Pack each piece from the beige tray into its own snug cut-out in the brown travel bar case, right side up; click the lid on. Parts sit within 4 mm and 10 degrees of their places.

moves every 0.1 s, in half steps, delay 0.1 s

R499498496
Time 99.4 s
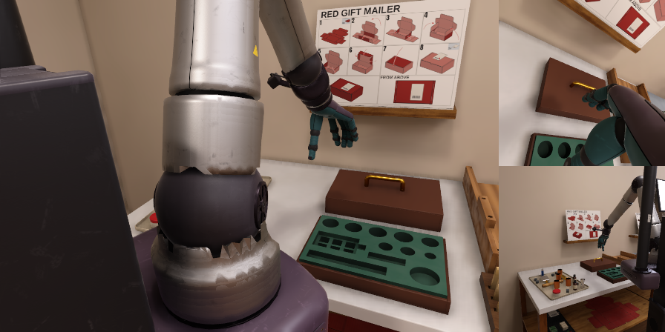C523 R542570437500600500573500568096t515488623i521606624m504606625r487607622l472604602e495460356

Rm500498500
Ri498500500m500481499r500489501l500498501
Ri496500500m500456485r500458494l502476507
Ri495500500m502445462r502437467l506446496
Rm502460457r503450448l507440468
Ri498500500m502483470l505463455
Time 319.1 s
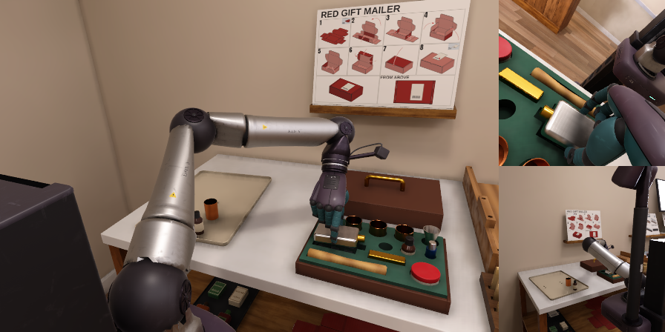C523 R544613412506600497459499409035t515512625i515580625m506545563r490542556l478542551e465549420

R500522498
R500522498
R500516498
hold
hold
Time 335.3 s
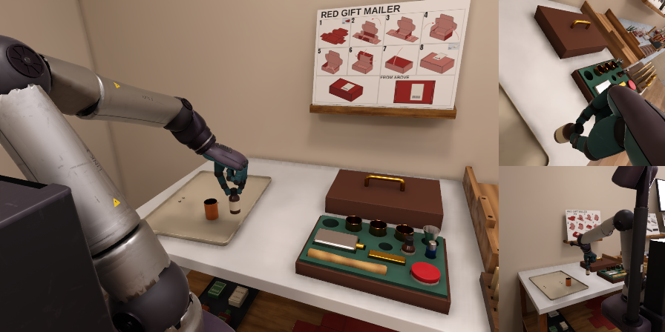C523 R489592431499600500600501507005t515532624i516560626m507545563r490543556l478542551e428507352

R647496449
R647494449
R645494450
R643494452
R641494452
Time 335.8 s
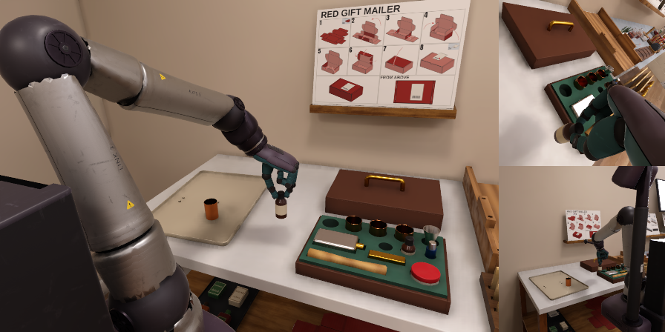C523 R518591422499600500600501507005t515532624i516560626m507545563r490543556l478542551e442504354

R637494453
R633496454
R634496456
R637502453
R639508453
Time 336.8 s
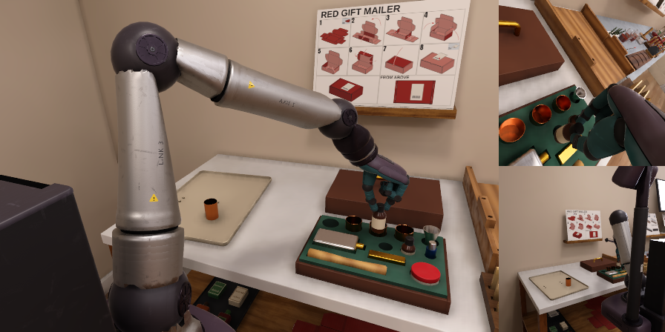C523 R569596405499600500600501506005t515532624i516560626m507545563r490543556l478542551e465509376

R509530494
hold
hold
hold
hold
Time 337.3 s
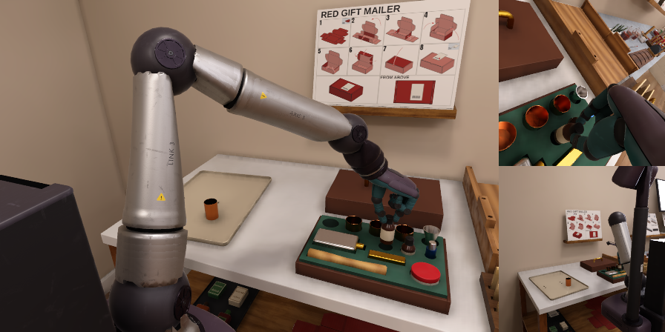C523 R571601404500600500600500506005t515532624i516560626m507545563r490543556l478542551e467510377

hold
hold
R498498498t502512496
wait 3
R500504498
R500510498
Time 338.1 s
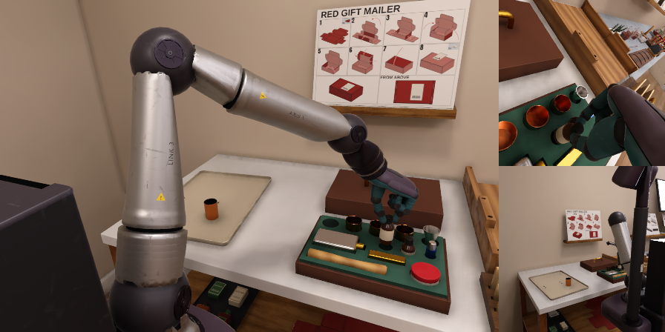C523 R570601405500600500600500506005t515532624i516560626m507545563r490543556l478542551e467510377

R500514498
R500516498
R499516496
R499516496
hold
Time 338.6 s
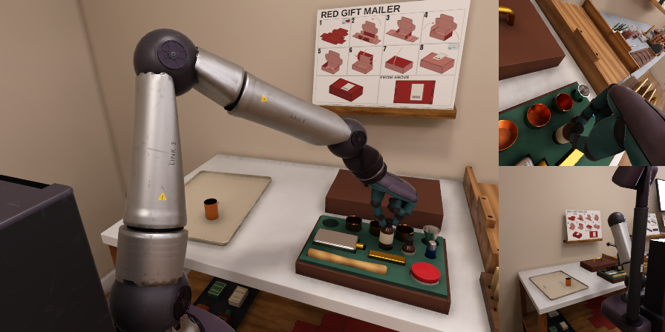C523 R570604404500600500600500506005t515532624i516560626m507545563r490543556l478542551e468510379

hold
hold
hold
R500508498
R500518498
R500528498
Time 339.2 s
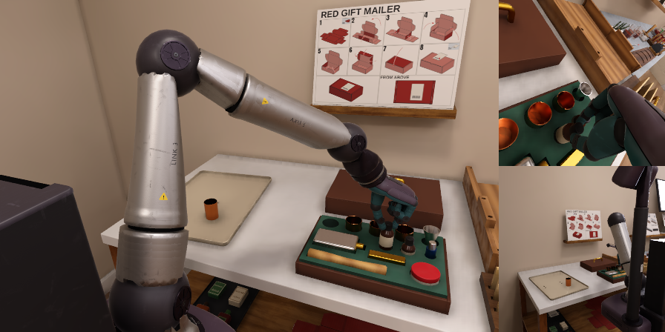C523 R571606404500600500600500506005t515532624i516560626m507545563r490543556l478542551e469511379

R500530498
R500528498
R500522498
R500514498
R500508498t501509498i501491497
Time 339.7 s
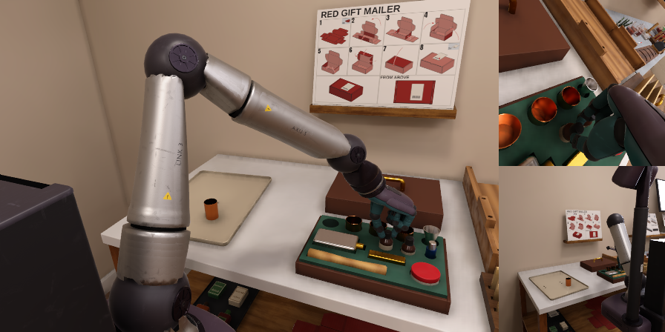C523 R571611404500600500600500506005t515532624i516560626m507545563r490543556l478542551e471512381

Rt500503499i500497499
R498500498t500499500i500501500
Rt500497500i500503500
Rt500495500i499505500
Rt500494500i499507500m500498503r500498504l500498504
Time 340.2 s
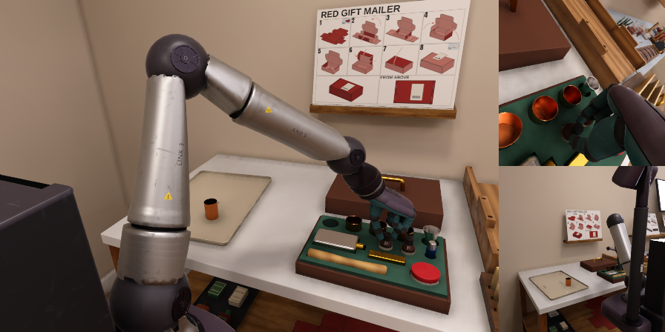C523 R570612404500600500600500506010t515529624i515563626m507545563r490543556l478542551e471512381

R500498498t500496500m500499507r500499504l500499503
Rt500499500i500502500m500499505r500498507l501498506
Rm500500503r500499504l501500503
Rm500500502r500500503l500500503
Rr500500502l500500502
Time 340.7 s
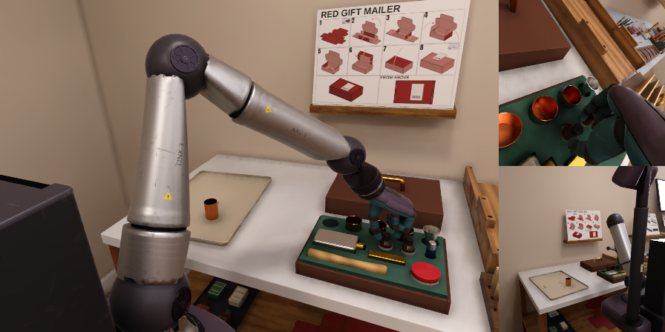C523 R570611404500600500600500506015t515526624i515568626m507543570r490541563l478540557e471512381

R500492498m499500502r500499503
R500478498m499500502r500500502
R493458504500498500500m500500502r500500502l501500501
R480440510500494500500m500500502
R454434524500490500500t500489500i500511500m500500502
R422440539500486500500t500487500i500513500
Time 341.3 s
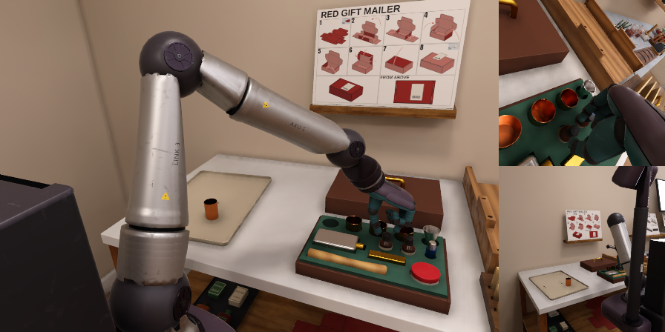C523 R569605405500600500600500508015t515525624i515568626m506543572r490541566l479540559e466510377

R394454552500484500500m500501502
R378470562500484500500
R371482568500482500500
R367492570500482502500e436490456
R367496568500482502500e442494457
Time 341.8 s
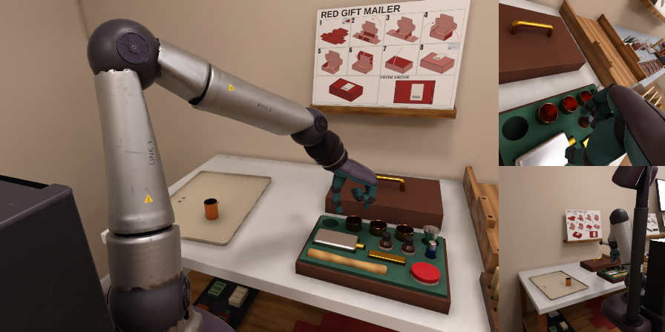C523 R548597417500600500598500519034t515513624i515581626m506544575r490541566l479540559e452506367

R365500569500482502500e449496461
R365500569500482500500e455496462
R366500571500482500500
R366498571500482500500
R365498569500482502500
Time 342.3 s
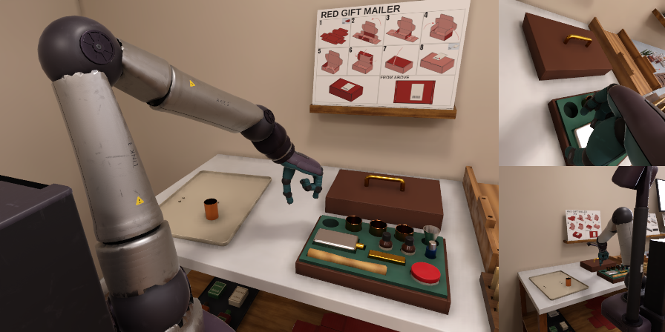C523 R521597431500600501595500531034t515513624i515581626m506544575r490541566l479540559e442505360

R365498569500482502500
R367500568500482502500
R367500568500482500500
R367500570500482500500
R367502570500482500500
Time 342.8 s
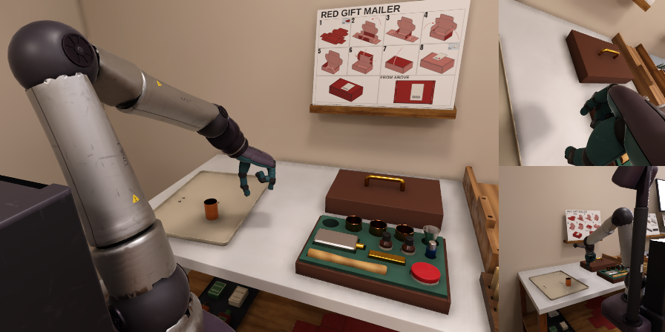C523 R494597445500600500591500542034t515513624i515581626m506544575r490541566l479540559e434507360

R367508568500482502500
R375516565500482502500
R385526558500484502500
R410538547500486502500
R437550531500490502500
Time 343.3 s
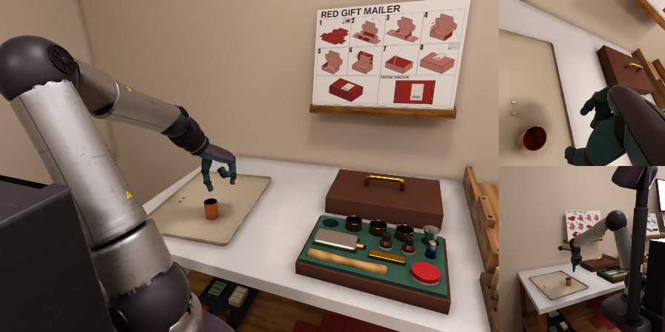C523 R469600459500600500585500553034t515513624i515581626m506544575r490541566l479540559e425511365

R467548517
R485538505
R496524501
R500512498
hold
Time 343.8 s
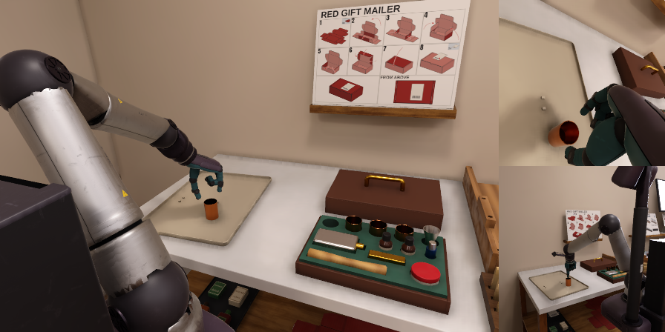C523 R462608462499600500583500555034t515513624i515581626m506544575r490541566l479540559e421514369

hold
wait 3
R502496498
hold
hold
R504508497
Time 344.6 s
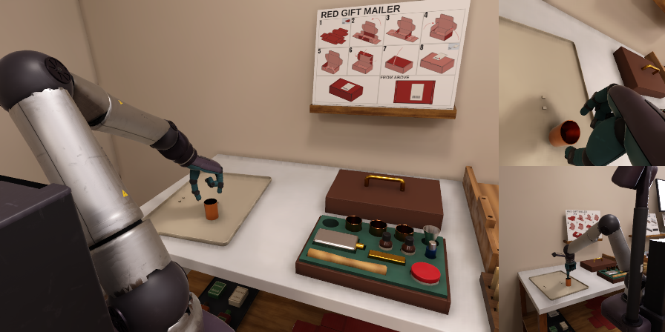C523 R463608462499600500583500555034t515513624i515581626m506544575r490541566l479540559e421514369

R504518497
R504530497
R502534498
R502534498
R501530496t500506500i500495500
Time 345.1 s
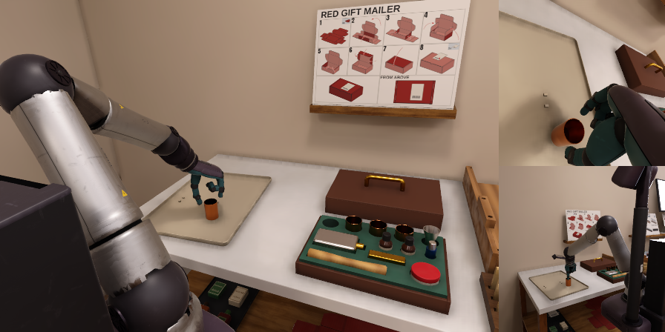C523 R463614462499600500583500555034t515513624i515581626m506544575r490541566l479540559e419516372

R502522498
R502514498t500506500i500495500
Rt500504500i500494500
R502502498t500504500i500494500
Ri500493500
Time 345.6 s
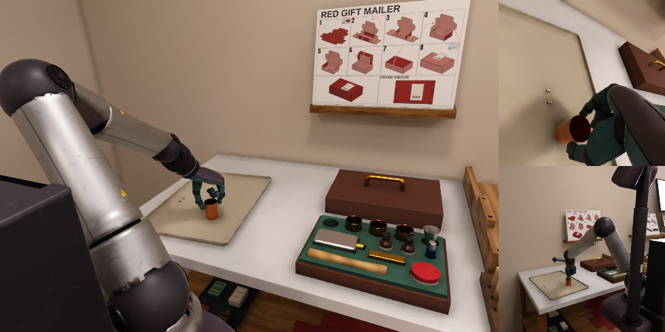C523 R463617462499600500583500556023t515520624i515573626m506544575r490541566l479540559e418517373

Rt500499500i500497499
Rt501504499i501494498m500500499r500500499
Rt501510498i501491498m500500497r500500497l500500498
Rt501513498i501489498
Rm500500497r500500497l501500497
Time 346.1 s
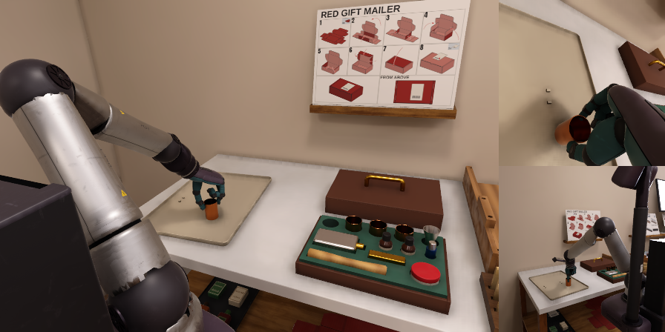C523 R463617462499600500583500555021t515521624i515570625m506544572r490540564l479540557e418517373

R500490498i501489498m500500497r500500497
R502478498m500500497l501501498
R505458497m500500497r500500497l500500498
R513436493
R532426485m500500497r500501497l500500498
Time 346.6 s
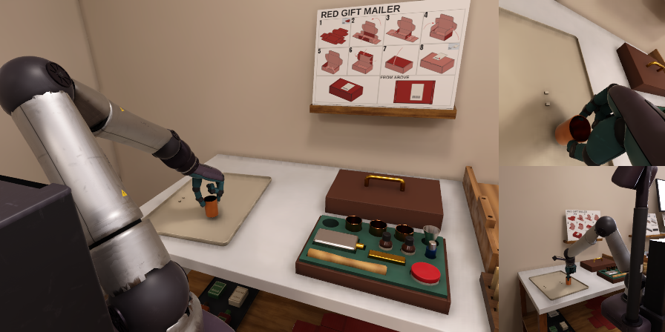C523 R464612462499600501583500555021t515521624i515570625m506544568r490540560l479540554e420515371

R558424476
R587434466m500500497r500501497l500501498
R610450457
R623464452m500501498r500501498
R629476451m500501498l500501499
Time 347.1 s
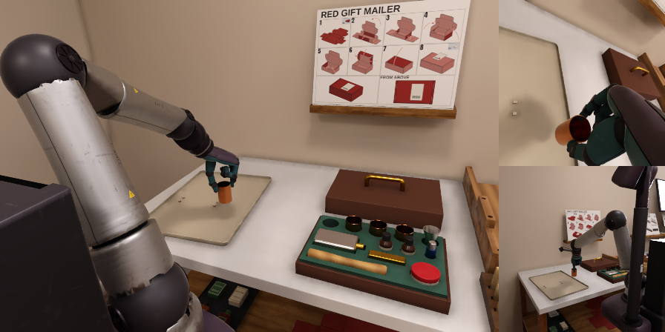C523 R480600456499600501583500555021t515521624i515570625m507544564r490542557l478541552e432508363

R630484449
R632490448500500498500
R632492448
R632494448
R633492450
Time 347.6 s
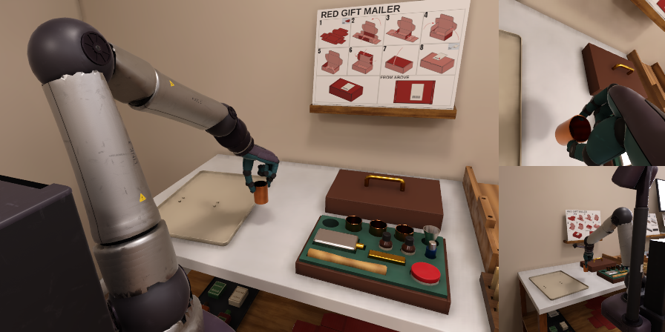C523 R506598446499600500583500556021t515521624i515570625m507545563r490542556l478542551e444505361

R635494450
R633494450
R632498448
R624506450
R613514456
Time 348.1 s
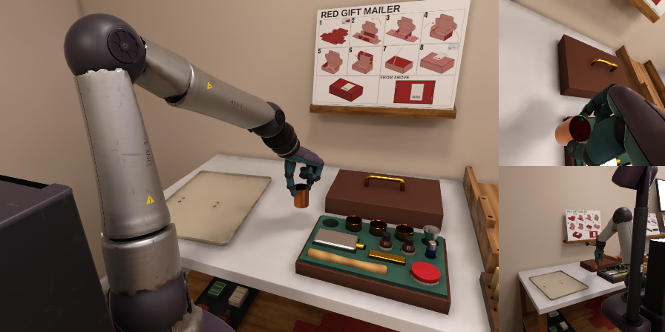C523 R532597437500600500583500556021t515521624i515570625m507545563r490542556l478542551e454505365

R590524463
R564534474
R539534482
R518530490
R507520494
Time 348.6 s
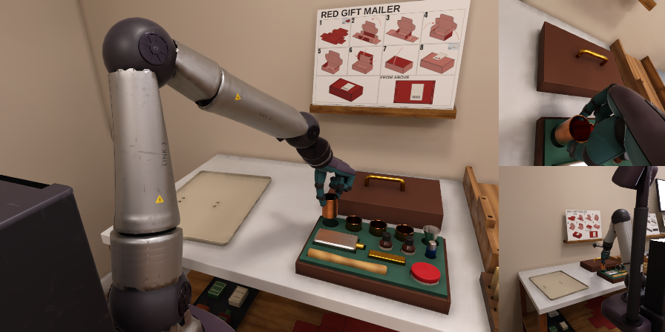C523 R545603432500600500583500556021t515521624i515570625m507545563r490542556l478542551e462507370

hold
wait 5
R500500498
R498500498
hold
hold
